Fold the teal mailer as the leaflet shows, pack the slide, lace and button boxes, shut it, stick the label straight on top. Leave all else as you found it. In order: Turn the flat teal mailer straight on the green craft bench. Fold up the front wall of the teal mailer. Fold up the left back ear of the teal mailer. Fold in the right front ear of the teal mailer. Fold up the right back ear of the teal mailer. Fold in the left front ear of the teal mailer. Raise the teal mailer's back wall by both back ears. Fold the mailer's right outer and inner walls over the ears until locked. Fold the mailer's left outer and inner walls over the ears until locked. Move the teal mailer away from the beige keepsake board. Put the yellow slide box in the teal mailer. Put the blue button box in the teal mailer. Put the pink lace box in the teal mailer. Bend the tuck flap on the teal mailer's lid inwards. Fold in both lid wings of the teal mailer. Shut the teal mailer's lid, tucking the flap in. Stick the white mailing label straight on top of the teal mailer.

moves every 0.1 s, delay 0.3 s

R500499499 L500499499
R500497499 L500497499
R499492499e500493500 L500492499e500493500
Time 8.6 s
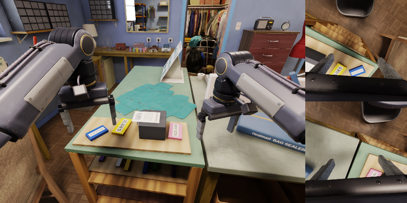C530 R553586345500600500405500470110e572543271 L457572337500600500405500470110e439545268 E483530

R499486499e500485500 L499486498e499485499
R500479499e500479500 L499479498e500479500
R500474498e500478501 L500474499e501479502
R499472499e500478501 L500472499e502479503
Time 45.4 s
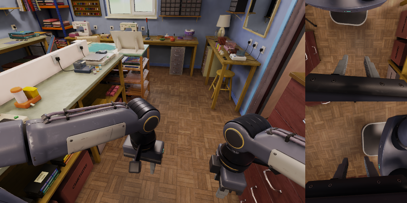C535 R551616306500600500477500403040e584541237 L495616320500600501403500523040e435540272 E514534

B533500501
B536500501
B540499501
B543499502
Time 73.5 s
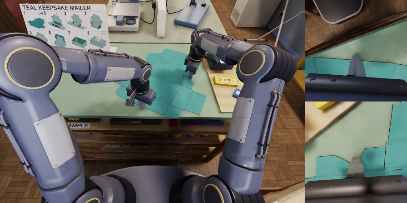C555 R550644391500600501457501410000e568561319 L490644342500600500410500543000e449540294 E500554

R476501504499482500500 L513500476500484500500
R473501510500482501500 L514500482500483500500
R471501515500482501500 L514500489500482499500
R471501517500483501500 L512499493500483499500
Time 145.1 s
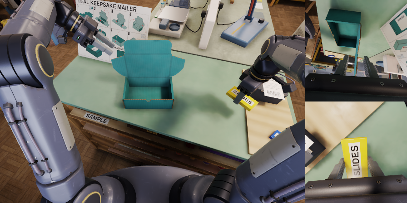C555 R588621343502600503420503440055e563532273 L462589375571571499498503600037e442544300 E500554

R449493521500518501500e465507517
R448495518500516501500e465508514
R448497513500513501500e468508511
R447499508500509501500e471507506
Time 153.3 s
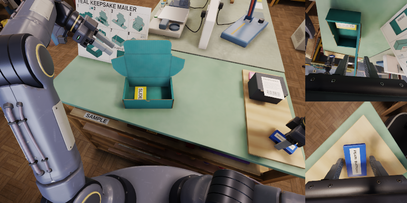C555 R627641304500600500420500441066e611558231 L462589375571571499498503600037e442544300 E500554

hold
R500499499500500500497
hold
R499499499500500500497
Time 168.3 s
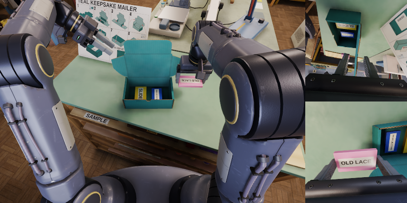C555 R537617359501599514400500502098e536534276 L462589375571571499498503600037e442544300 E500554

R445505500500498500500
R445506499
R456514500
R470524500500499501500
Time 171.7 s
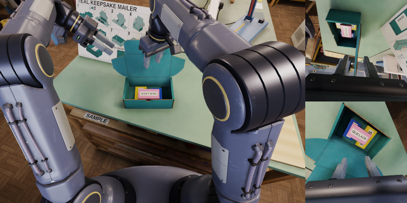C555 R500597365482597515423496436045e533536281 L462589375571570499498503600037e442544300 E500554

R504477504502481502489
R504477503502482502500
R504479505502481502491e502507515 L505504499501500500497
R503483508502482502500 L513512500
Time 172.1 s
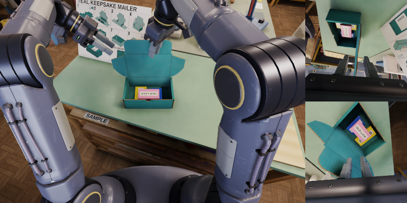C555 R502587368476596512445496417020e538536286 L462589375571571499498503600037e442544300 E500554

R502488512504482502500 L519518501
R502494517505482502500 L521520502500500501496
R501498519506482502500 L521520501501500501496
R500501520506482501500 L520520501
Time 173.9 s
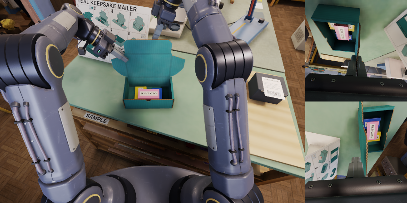C555 R502583383466594498502498400000e538553312 L474602376571571500498501600002e447544300 E500554

R501500474
R501504469
R501512472 L501499499500499500500
R501520476e503485476
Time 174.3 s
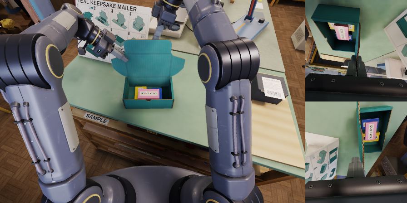C555 R502583380466594498502498400000e538551309 L474602376571571500498501600002e447544300 E500554

R501526479
R501527481
R504523479499500499510 L500499500
R514506476500500499507
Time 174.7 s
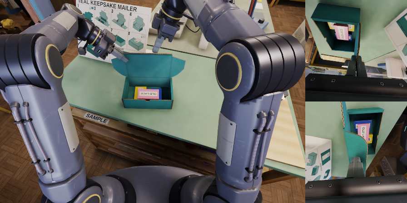C555 R502588369465594498502499400000e542540296 L475602376571571500499501600002e447543301 E500554

R528492476501500499513 L500499500499498500522
R541484487
R549485501500500500522
R548490513499500499500
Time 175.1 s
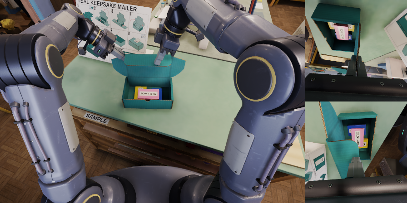C555 R506594361466594499502500400000e546536287 L475602376570571500499501600002e447543300 E500554

R541496520499500497507
R530506530499499495500e490514533
R521515537499499494500
R511522531499500495500
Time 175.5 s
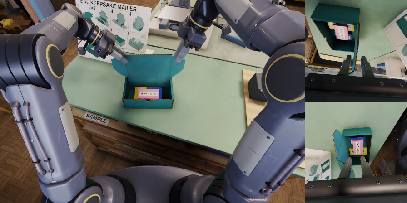C555 R525589363466594499502500400028e554534284 L474602377570571501498501600024e447544301 E500554

R504525519500501497495 L499500499500500501500
R497526507 L494500498500500507500
R494525501500500499500 L488501498500500514500
R495516498 L485502499500500518500
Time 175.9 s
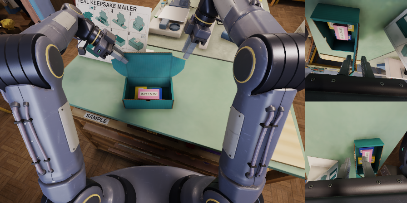C555 R533596376473596498502498400029e550541298 L474602376570571501498501600024e447543300 E500554

L484503499500500518500e516500500
L484502498500501518500e516500501
L485501498500501518500
L484501499500500518500
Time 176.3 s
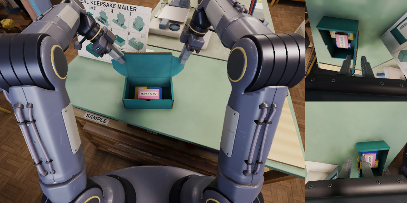C555 R531604377474597497502498400024e549543300 L469603376555583501497501600024e450543299 E500554

L484502499500500517500
L490501499500500511500
hold
L500499499
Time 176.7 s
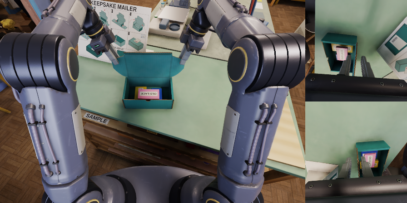C555 R531604377474597498502498400024e549543300 L463604376532595500498501600024e455542299 E500554

R500499499501500500476 L500499499500500500476
hold
R500500499500500500500
R500500499
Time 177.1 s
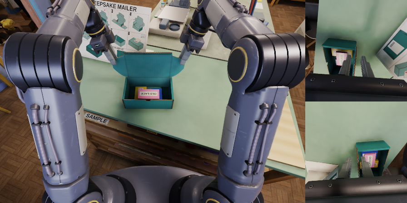C555 R531604377474597498502498400024e549543300 L461604376526597500498501600024e458542299 E500554

hold
hold
hold
hold
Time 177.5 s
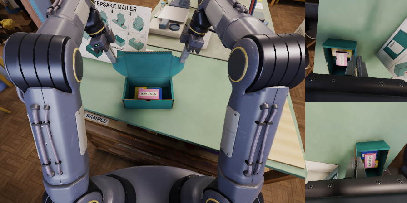C555 R531604377474597498502498400002e549542300 L461604376526597499498501600003e458543299 E500554

hold
Le495500501
Le490499500
Le489499500
Re506501502
Re515502503
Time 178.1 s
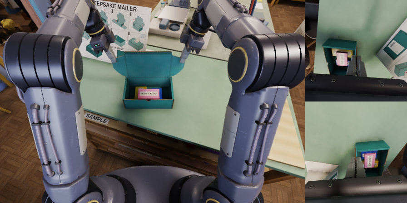C555 R531604377474597498502498400002e549542300 L461604376526597499498501600002e457542299 E500554

Re519503503
Re519503504
Re519503504
Re519504505
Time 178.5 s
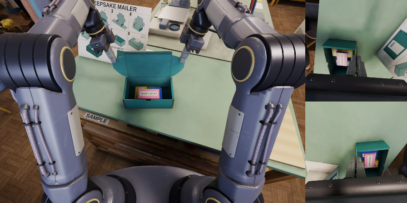C555 R531604377474597498502498400002e552542300 L461604376526597499498501600002e454542299 E500554

Re518506505
R500499499e518506505
Re517507506
Re517508506
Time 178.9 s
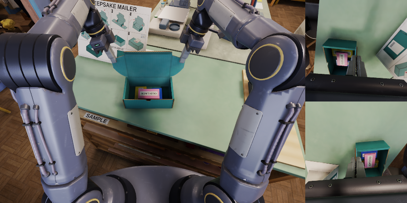C555 R531604377474597498502498400002e560544301 L461604376526597499498501600002e454542298 E500554

Re517509506
Re516509507
Re516510507
Re516511508
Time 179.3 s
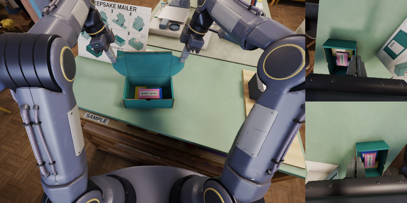C555 R531604377475597498502498400002e567546303 L461604376526597499498501600002e454542298 E500554

R500499497500505500500 L500499497500495500500
R499499495500512500500 L501499494500487500500
R498499492500517500500 L501499492500482500500
R498499492500519500500 L501499492500481500500
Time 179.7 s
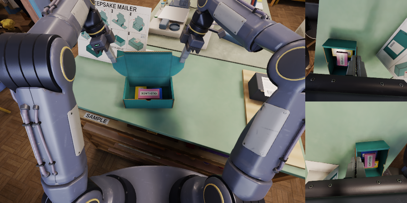C555 R531604377475597498502498400002e574550305 L461604376526597499498501600002e454542298 E500554

R498499492500520500500 L502499492500481500500
R497499492500520500500e502493488 L503499492500481500500
R497499492500519500500 L503499493500481500500
R496499493500519500500 L504499493500481500500
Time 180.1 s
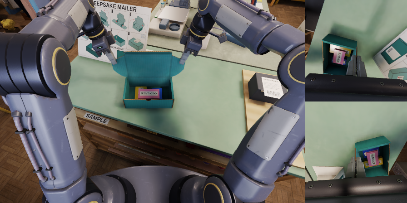C555 R531604376475597503484499401002e576547301 L461604374525597504479501598002e454539293 E500554

R496499493500519500500 L504499493500481500500
R496499493500519500500 L504499493500481500500
R495499494500519500500 L505499494500481500500
R495499494500519500500 L505499494500481500500e513498490
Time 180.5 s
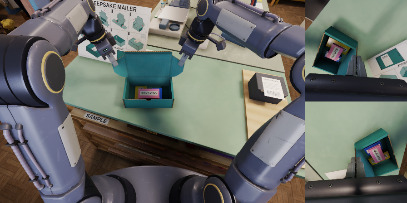C555 R530604372477597511453499412002e576543295 L462604371522597512449501586002e456536286 E500554

R494499494500519500500 L505499494499481500500e514499491
R495499494500519500500 L505499494499481501500
R494499495500519500500 L505500494500481501500
R494499496500519500500 L506500496500481500500
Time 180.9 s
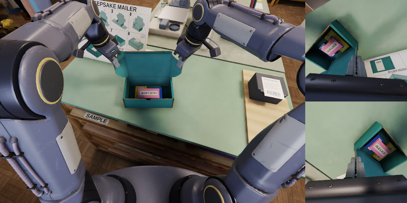C555 R528604370481597517430499428002e574540291 L464604369518597518427501569002e459534281 E500554

R494499496500519500500 L506500496500481500500
R494499496500519500500 L506499497500481500500
R493499496500519499500 L506500497500481500500
R493499497500520499500 L506500497500480500500
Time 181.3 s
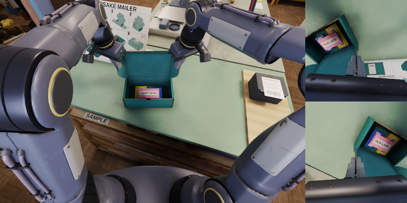C555 R526604369487597521413499450002e572538288 L467604367512597522411500546002e464533277 E500554

R493499498500520500500 L506500497500480501500e524505498
R494500498500519500500 L506500498499481501500e525507499
R495500497501518500500 L506500497501482500500
R495501495504516500500 L504501496503484500500
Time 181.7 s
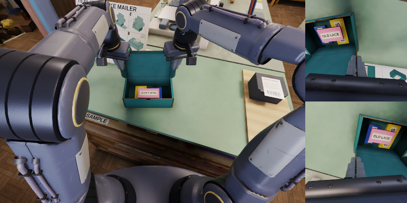C555 R523604367493597524404500473002e568537288 L469604367506597525403500523002e471534275 E500554

R497503492509511500500 L502504492508489500500
R499505488515505500500 L500506487514494500500
R501507485518501500500 L499508484517498500500
R501509485519501500500 L499510485518500500500
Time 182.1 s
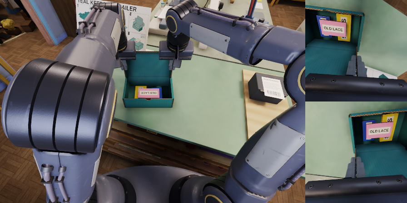C555 R520604367500597526400500499002e565537287 L472604366499596526400500496002e479536272 E500554

R501510487519501500500 L499512486519500501500
R501511487519501500500 L499512487519500501500
R501512487519500500500 L499513487518500500500
R501513488519500500500 L499514488519499500500
